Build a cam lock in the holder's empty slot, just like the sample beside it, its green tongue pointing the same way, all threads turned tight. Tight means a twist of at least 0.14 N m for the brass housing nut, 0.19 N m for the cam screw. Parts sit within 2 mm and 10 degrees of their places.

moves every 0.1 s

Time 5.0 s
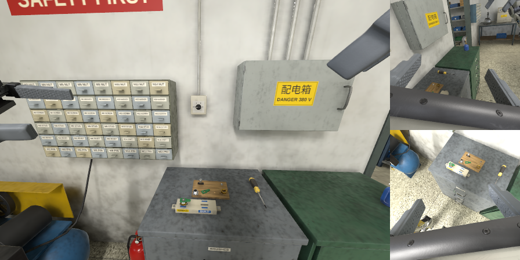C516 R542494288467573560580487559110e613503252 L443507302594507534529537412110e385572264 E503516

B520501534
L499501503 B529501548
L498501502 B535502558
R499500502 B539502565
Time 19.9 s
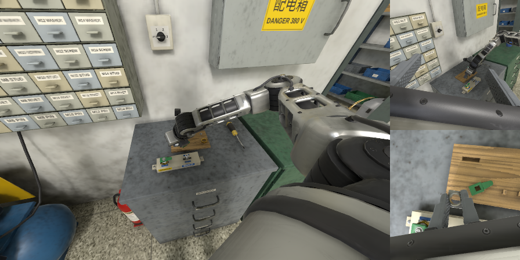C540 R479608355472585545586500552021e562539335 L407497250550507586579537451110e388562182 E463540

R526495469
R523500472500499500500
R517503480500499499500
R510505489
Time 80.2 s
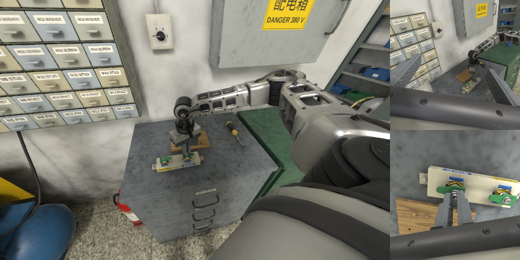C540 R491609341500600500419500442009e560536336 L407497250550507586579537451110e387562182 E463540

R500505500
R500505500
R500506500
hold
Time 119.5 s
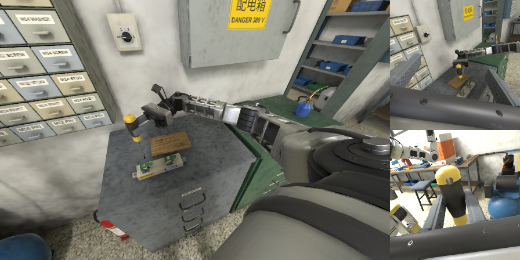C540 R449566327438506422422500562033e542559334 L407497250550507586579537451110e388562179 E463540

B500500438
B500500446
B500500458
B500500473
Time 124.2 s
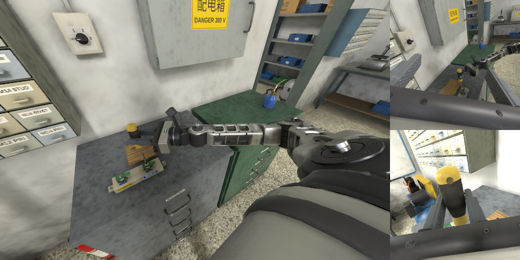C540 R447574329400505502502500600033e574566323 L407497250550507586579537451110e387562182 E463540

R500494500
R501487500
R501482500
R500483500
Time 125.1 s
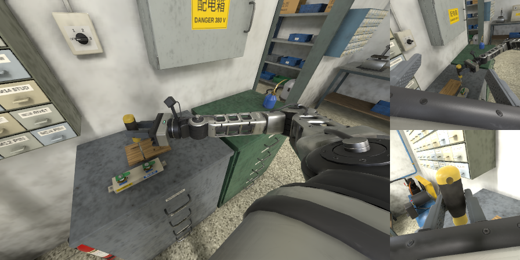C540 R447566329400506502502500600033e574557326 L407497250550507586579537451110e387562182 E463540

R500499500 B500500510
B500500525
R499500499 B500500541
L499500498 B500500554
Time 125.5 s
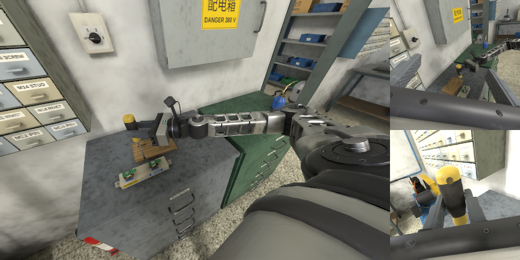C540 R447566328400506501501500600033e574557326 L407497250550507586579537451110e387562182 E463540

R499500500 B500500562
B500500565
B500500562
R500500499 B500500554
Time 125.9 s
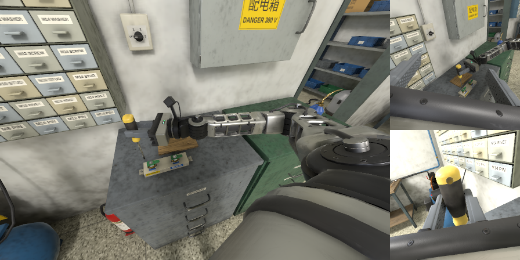C540 R447566329400506501502500600033e574557327 L407497249550507586579537451110e387562182 E463540

B500500541
R501500500 B500500525
R501500501 L501500501
R502500501 L501500502
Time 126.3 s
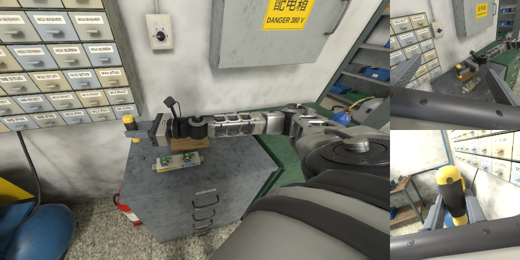C540 R447566328400506502502500600033e574557327 L407497249550507586579537451110e387562182 E463540

R501500501
hold
hold
hold
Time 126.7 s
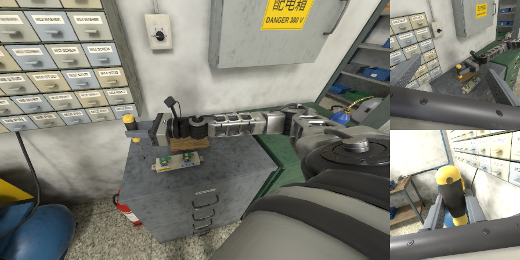C540 R447566329400506502502500600033e574557327 L407497250550507586579537451110e387562182 E463540

R509499506497500496500
R518498512493501492500
R521497514492502492500
R519498512493501492500
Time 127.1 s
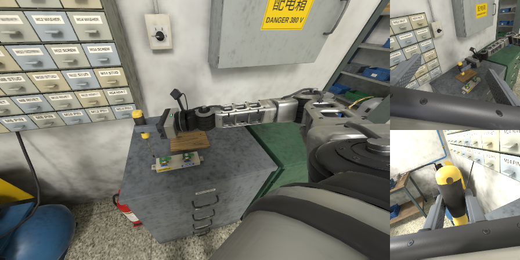C540 R454565333401516502504509599033e579546327 L407497250550507586579537451110e387562182 E463540

R517499512493501492500
R517498513493501492500
R518498513494501493500
R519499513494502492500
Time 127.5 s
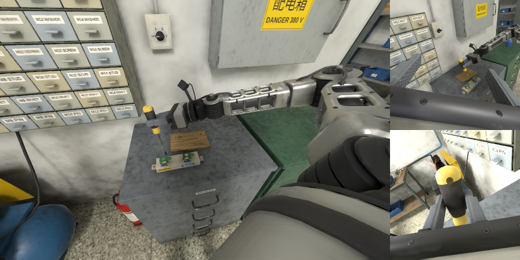C540 R462565339404527501507519598033e583532326 L407497250550507586579537451110e387562182 E463540

R520501514493503491500
R521501515492503491500e508478492
R522502515492503491500e510485491
R523503516492504490500e510488491
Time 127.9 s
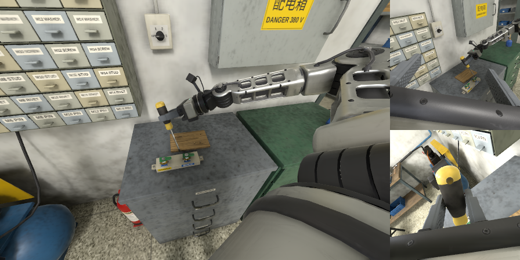C540 R472565345409540502515529595033e587522323 L407497250550507586579537451110e387562182 E463540

R530505520490505487500e512497490
R540508526487507483500e515507489
R547513531485510481500e513512491
R550518534485512480500e508512495
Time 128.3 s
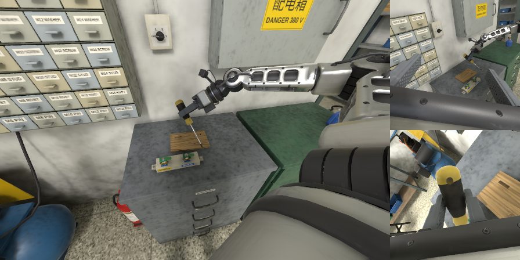C540 R490570357422562502535541585033e592524318 L407497250550507586579537451110e387562182 E463540

R551522534486513479500e503510499
R551526533487513479500e499506502
R550529532488514480500e495505506
R548531531489514480500e492504508
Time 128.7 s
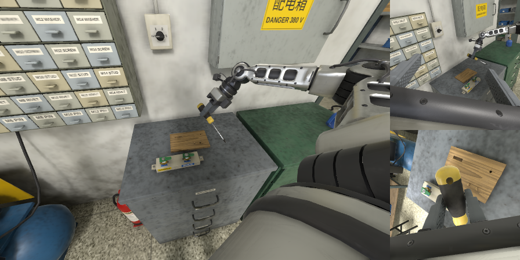C540 R512582371445584502563540566033e593527319 L407497250550507586579537451110e387562182 E463540

R547533530491515480500
R545535529493515481500
R544538528494515482500
R544540527495514483500
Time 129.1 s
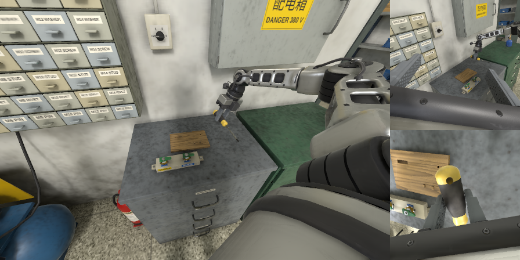C540 R532597384471596501585525545033e587527323 L407497250550507586579537451110e387562182 E463540

R542540527496514483500e477507516
R539541525497514484500e474512517
R534538522498512486500
R527532517499510488500
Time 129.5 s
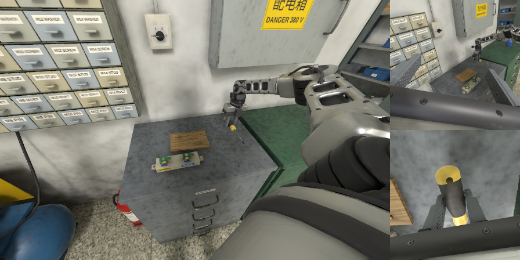C540 R549614394494600500596506526033e576532330 L407497250550507586579537451110e387562182 E463540

R518525512500507491500
R509519507500503496500
R504516503500501499500
R501514501
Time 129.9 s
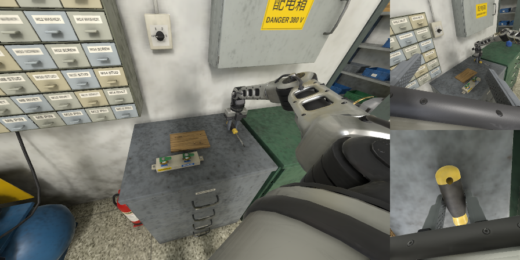C540 R554622397500600500598500521033e569537333 L407497250550507586579537451110e387562182 E463540

R499510500500500500500
R500504500
hold
hold
R500500500500500500521
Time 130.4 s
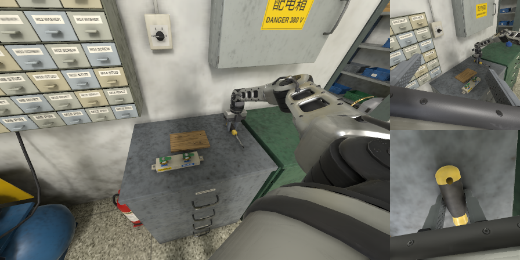C540 R553624397500600500598500521033e568538333 L407497250550507586579537451110e387562182 E463540

hold
hold
hold
R500495500
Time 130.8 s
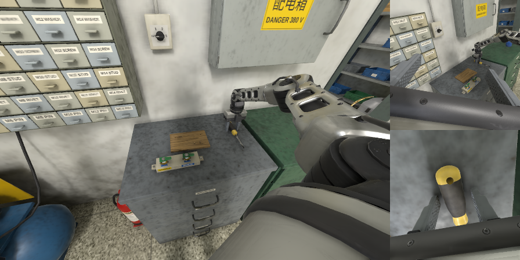C540 R553624397500600500598500521054e568538333 L407497250550507586579537451110e387562182 E463540

R500487500
R498478499501499500500
R495471496503498501500
R487471489505497502505e530485486
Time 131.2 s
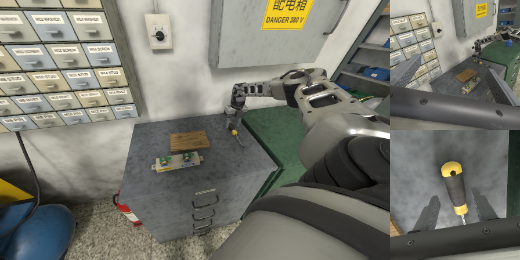C540 R552615397499600502597500523054e573533331 L407497250550507586579537451110e387562182 E463540

R476476479508496503500
R467480473509495504506
R463482470509494504500
R463483469509494504505
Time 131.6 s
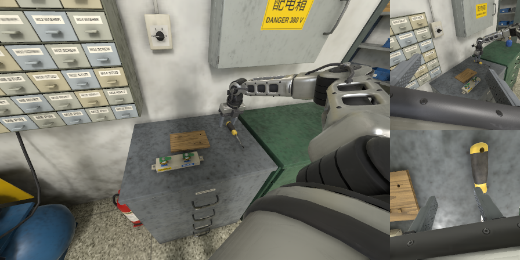C540 R540605386494599515595501530063e586530324 L407497250550507586579537451110e387562182 E463540

R464484468508495504500
R463486468508495504500
R463487468509495504500
R463488468509495504500
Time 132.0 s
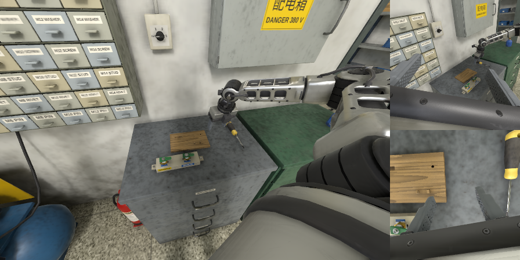C540 R524599372486595528593502537068e591530320 L407497250550507586579537451110e387562182 E463540

R463490467508495503500
R462492467508494503503
R462493467508494504500e486494510
R464494468508495504500e481492513
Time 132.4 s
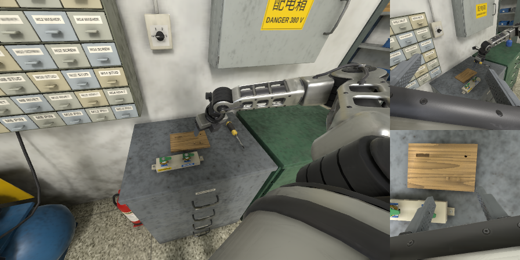C540 R507595357479590539589501545071e588529323 L407497250550507586579537451110e387562182 E463540

R466494470508495504500
R472497476507496503500
R482501484504498502500
R490503491502499501500
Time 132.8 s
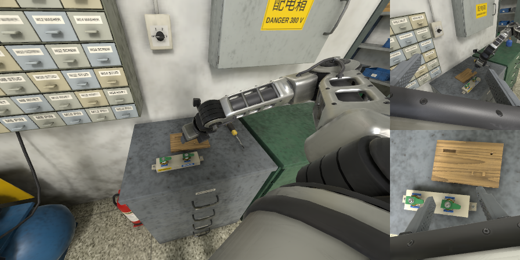C540 R495593347473584547587500550071e579528328 L407497250550507586579537451110e387562182 E463540

hold
hold
hold
hold
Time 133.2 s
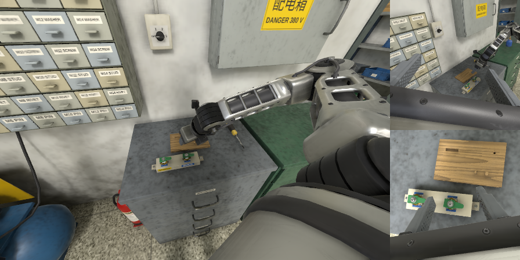C540 R494594346472584547586500550071e578528329 L407497250550507586579537451110e387562182 E463540

hold
hold
hold
hold
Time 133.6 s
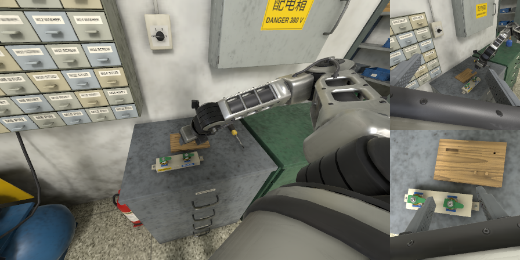C540 R494594346472584547586500550071e578528329 L407497250550507586579537451110e387562182 E463540

hold
hold
hold
hold
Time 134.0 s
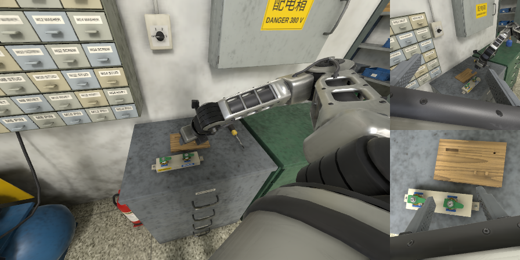C540 R494594346472584547586500550071e578528329 L407497250550507586579537451110e387562182 E463540

done
